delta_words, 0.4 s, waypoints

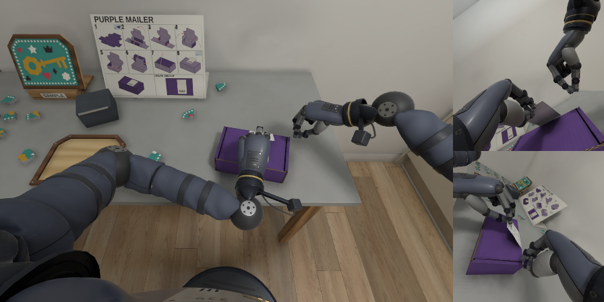R 212 469 400, -23 97 11, -77 -25 59, 0, tips 15 42 124, 24 50 125, 6 50 125, -10 42 61, -22 40 55. L 97 456 370, 17 53 83, -7 85 -53, 0, tips 14 -41 123, 24 -51 125, 6 -51 125, -10 -43 56, -22 -42 51. Base. Camera 601, 0 81 58, 100 0 0

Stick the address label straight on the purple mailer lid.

R down 1 away 1 tipaway 0t500503500i500499500m501498499r500500500l500500500 L left 4 down 27 near 16 tipright 1t503483493i497510496m499511493r500500500l500500500 B500500499
